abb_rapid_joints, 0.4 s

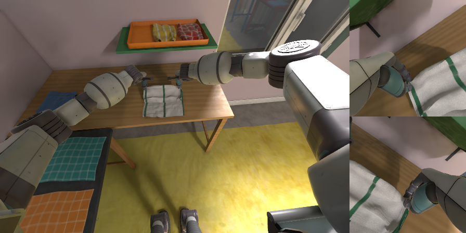R joints 90 28 -113 75 41 -42 80, 858 -113 88, 8 0 -100, 100 0 8, 0, tips 22 52 151, 30 70 154, 5 67 152. L joints 65 29 -68 73 29 -54 51, 870 140 86, 9 0 -100, -100 0 -9, 0, tips 21 -52 152, 31 -70 154, 6 -67 153. Torso joints 559. Base. Head -6 54. Camera 114 -7 749, 58 -6 -81, -10 -100 0
T_ROB_R: MoveAbsJ [90.3,27.8,-113.1,75.0,41.1,-42.4,80.3], vmax, fine, tool0;
T_ROB_R: g_MoveTo 0.0;
T_ROB_R: Set_thumb [22.2,51.7,151.5];
T_ROB_R: Set_index [29.8,70.5,154.0];
T_ROB_R: Set_middle [5.2,67.4,152.5];
T_ROB_L: MoveAbsJ [64.5,29.1,-67.7,73.0,29.0,-54.4,51.3], vmax, fine, tool0;
T_ROB_L: g_MoveTo 0.0;
T_ROB_L: Set_thumb [21.1,-51.7,151.6];
T_ROB_L: Set_index [30.5,-69.9,154.2];
T_ROB_L: Set_middle [6.1,-67.4,153.1];
Set_torso [558.6];
Set_base [0.0,0.0,0.0];
Set_head [-5.7,54.5];

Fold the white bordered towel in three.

T_ROB_R: MoveAbsJ [91.0,33.4,-112.2,88.0,27.7,-48.5,90.5], vmax, fine, tool0;
T_ROB_R: Set_thumb [24.8,76.2,140.6];
T_ROB_R: Set_index [29.0,51.3,146.0];
T_ROB_R: Set_middle [5.9,61.3,149.5];
T_ROB_L: MoveAbsJ [61.3,34.8,-66.5,86.1,21.4,-56.0,57.8], vmax, fine, tool0;
T_ROB_L: Set_thumb [24.4,-76.1,141.3];
T_ROB_L: Set_index [29.1,-50.7,146.0];
T_ROB_L: Set_middle [6.8,-60.4,149.9];
Set_head [-5.6,54.5];
